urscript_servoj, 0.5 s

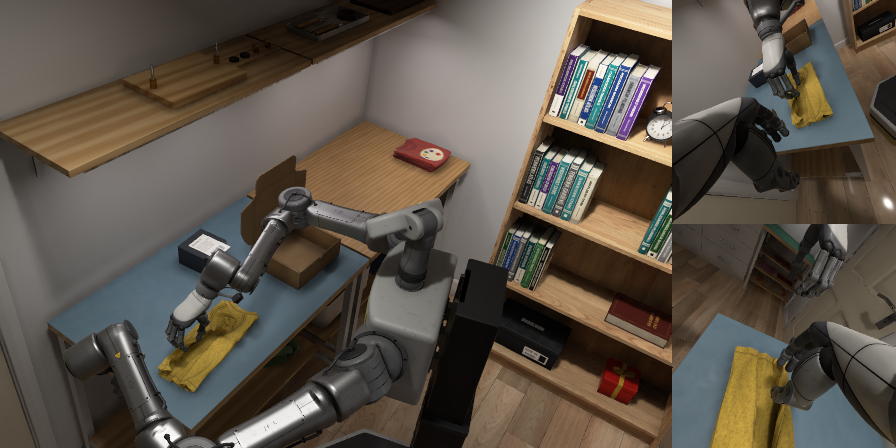R joints 74 34 -76 111 56 -56 40, 586 93 876, 0 0 -100, 51 86 0, 32, tips 15 27 134, 24 75 136, 6 75 135, -12 76 131. L joints 57 69 -45 98 112 -72 -46, 633 305 934, 1 0 -100, -14 99 0, 57, tips 13 -14 134, 25 -87 135, 7 -88 135, -12 -88 132. Torso joints 647. Base. Camera -13 1072 2161, 19 -78 -60, -95 -31 10
servoj([1.2947, 0.5952, -1.3290, 1.9409, 0.9692, -0.9801, 0.6918]) # right
rq_move(176) # right
set_thumb([0.015, 0.027, 0.134]) # right
set_index([0.024, 0.075, 0.136]) # right
set_middle([0.006, 0.075, 0.135]) # right
set_ring([-0.012, 0.076, 0.131]) # right
servoj([0.9964, 1.2115, -0.7792, 1.7075, 1.9538, -1.2619, -0.7988]) # left
rq_move(115) # left
set_thumb([0.013, -0.014, 0.134]) # left
set_index([0.025, -0.087, 0.135]) # left
set_middle([0.007, -0.088, 0.135]) # left
set_ring([-0.012, -0.088, 0.132]) # left
set_torso([0.647])
set_base([0.000, 0.000, 0.0000])

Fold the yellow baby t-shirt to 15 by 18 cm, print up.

servoj([1.3616, 0.5135, -1.3707, 1.7674, 1.2499, -0.8278, 0.2585]) # right
rq_move(177) # right
set_index([0.024, 0.074, 0.136]) # right
servoj([1.0172, 1.1429, -0.7706, 1.5787, 2.0270, -1.4515, -1.0909]) # left
rq_move(98) # left
set_thumb([0.012, -0.010, 0.134]) # left
set_index([0.025, -0.090, 0.135]) # left
set_middle([0.007, -0.091, 0.135]) # left
set_ring([-0.012, -0.091, 0.132]) # left
set_base([0.000, 0.000, 0.0003])
